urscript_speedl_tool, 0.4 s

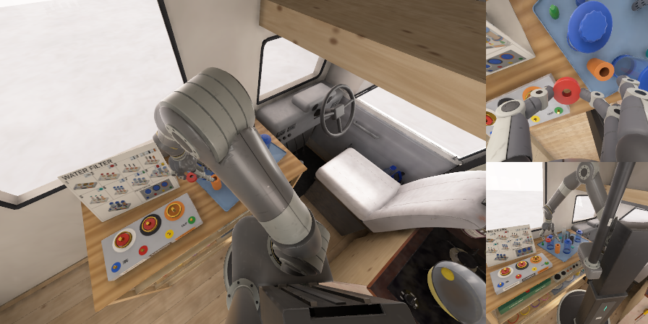R -254 703 378, 0 100 0, 99 0 12, 44, tips 0 -35 176, 30 98 175, 0 32 178, -30 103 173. Base. Camera 897, 0 84 55, 100 0 0

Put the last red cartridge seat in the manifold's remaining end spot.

speedl(in_tool([-0.189, -0.205, 0.072, -0.02, -0.02, -0.21]), a=5)
rq_move(205)
set_thumb([0.000, 0.000, 0.000])
set_index([0.000, 0.000, 0.000])
set_middle([0.000, 0.000, 0.000])
set_ring([0.000, 0.000, 0.000])
set_base([0.000, 0.000, 0.000])
